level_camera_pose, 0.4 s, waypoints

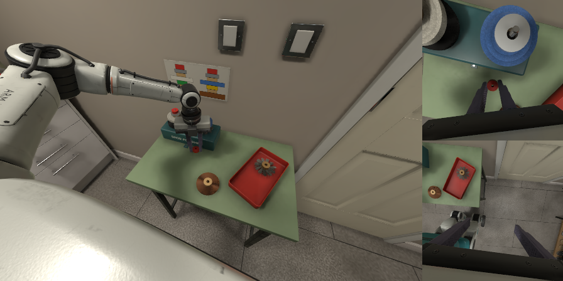R 383 172 34, 0 100 0, 93 0 -38, 128. L -69 490 400, 0 100 0, 100 0 6, 30. Base. Head 22 48. Camera 546, 0 74 67, 100 0 0
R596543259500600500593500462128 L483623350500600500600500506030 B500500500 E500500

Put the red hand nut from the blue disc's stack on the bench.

L482633350500600500595500469000
